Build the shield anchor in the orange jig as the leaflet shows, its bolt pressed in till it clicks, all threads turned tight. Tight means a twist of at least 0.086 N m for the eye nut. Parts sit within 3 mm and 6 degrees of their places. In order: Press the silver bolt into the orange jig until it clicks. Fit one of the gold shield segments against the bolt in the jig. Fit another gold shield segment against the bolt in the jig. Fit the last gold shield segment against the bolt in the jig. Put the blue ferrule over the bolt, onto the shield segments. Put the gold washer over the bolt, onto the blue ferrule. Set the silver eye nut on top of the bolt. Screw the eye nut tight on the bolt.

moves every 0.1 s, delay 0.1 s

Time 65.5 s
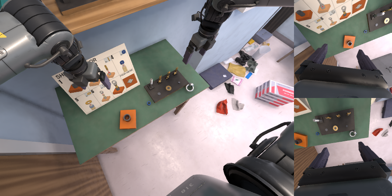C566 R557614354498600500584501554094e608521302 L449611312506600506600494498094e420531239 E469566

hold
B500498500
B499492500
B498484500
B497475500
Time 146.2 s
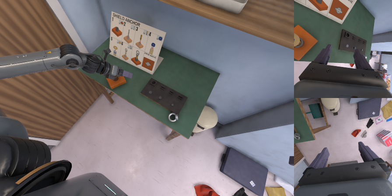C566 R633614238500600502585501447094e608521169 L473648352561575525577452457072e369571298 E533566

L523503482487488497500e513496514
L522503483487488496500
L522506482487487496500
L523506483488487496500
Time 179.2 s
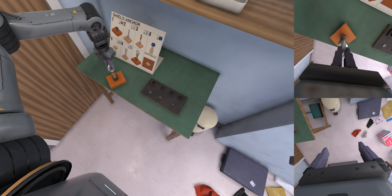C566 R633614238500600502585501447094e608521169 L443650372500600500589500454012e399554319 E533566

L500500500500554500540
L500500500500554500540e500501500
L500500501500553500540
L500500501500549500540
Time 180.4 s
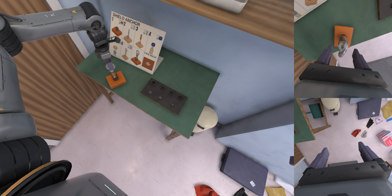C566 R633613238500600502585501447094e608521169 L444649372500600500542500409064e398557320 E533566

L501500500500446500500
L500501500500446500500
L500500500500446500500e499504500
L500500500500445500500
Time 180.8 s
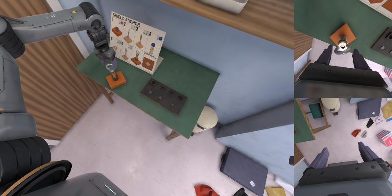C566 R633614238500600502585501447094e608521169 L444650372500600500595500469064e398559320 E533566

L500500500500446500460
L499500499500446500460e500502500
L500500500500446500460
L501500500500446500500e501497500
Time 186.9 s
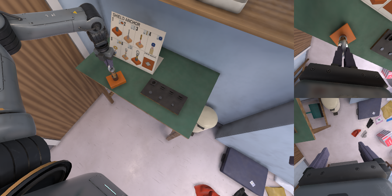C566 R633614238500600502585501447094e608521169 L443650372500600499593500464012e399555320 E533566

L501500501500554500500e499503500
L501500501500554499540
L501500501500554499540
L501500501500554499540e500500500
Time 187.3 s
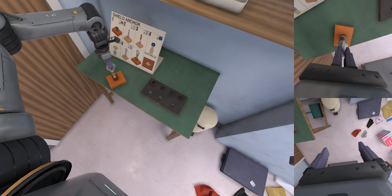C566 R633613238500600502585501447094e608521169 L443650372500600499537499407012e399555320 E533566

L500500500500550500540
L499500500500539500532
L500499500500507500500
L500500500500473500500
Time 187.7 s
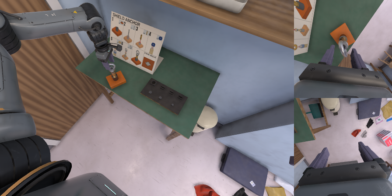C566 R633613238500600502585501447094e608521169 L443650372500600500475500403052e399554320 E533566

L500501500500455500500
L500500500500448500500
L500500500500446500500e498505500
L499500500500446500500
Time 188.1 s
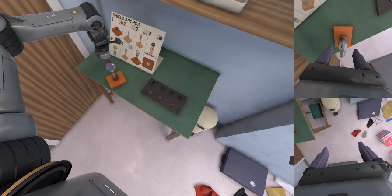C566 R633613238500600502585501447094e608521169 L444650372500600500532500405064e398557320 E533566

L500500500501446500500e500500500
L500501499500446500500
L501500500500446500500
L500500500500445500500
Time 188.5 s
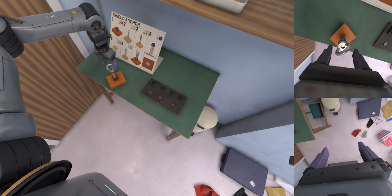C566 R633614238500600502585501447094e608521169 L443650372500600500595500469064e398558320 E533566

L500500500500446500500
L499500500500446500460e499504500
L500500500500446501460
L500500500500446501460e500499500
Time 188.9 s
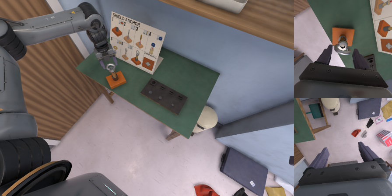C566 R633614238500600502585501447094e608521169 L443650372500600500587500549064e397561320 E533566

L500500500500446500500e501497500
L500499500500447500500
L500500500500451500460
L501501500500461500473e501495500
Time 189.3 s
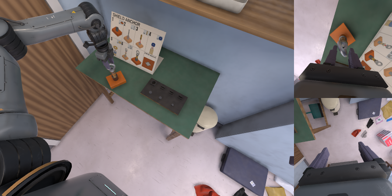C566 R633614238500600502585501447094e608521169 L443650372499600500524501597030e397561320 E533566

L501500501500493500500
L500499501500526500500
L499500499500545500500
L500500500500552499500e500493499
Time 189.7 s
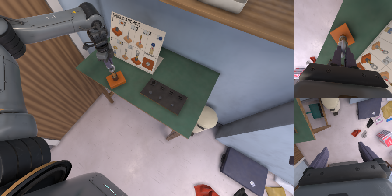C566 R633614238500600502585501447094e608521169 L443650372499600500529501596012e398559320 E533566

L501500501500554500500
L501500501500554500500
L501500501500554500500
L501500501500554500500
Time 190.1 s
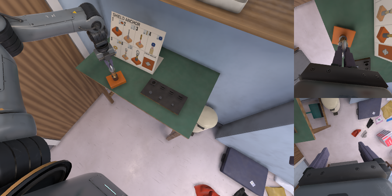C566 R633614238500600502585501447094e608521169 L443650372500600500585501553012e398557320 E533566

L500500501500554500500
L500500501500554499500
L501500501500555499500
L501500501500554500500
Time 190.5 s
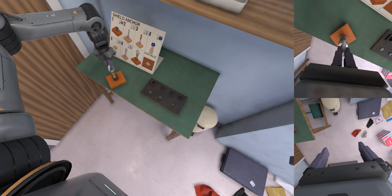C566 R633613238500600502585501447094e608521169 L443650372500600500593500464012e399555320 E533566

L500500501500554500500
L500500501500554500540e499502500
L501500501500554500540
L500500501500554500540e499502500
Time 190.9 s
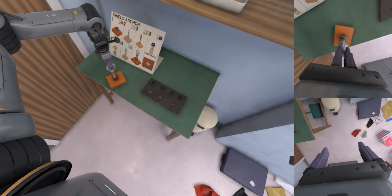C566 R633614238500600502585501447094e608521169 L443650372499600500536500407012e399554320 E533566

L500500501500550499540
L500500501500539500540
L500500500500506500540
L500500500500473500500
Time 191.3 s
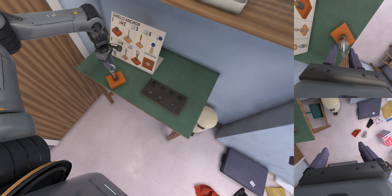C566 R633614238500600502585501447094e608521169 L443650372500600500475500403045e399554320 E533566

L500500500500455500500
L500500500500448500500
L500500500500446500500
L500500499500446500500e500501500
